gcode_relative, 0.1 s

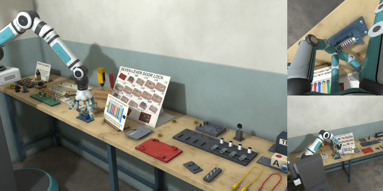R 261 -539 58, 0 1 -100, 98 -17 0, 10, tips 0 -13 133, 109 -35 133, 8 11 133, -8 11 133, -113 -37 129. Base. Camera -876 -1740 750, 77 53 -35, 55 -83 -5

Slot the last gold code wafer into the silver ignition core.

G91 G1 X0.0 Y0.0 Z0.0 A0.0 B0.0 C0.0 S9.5
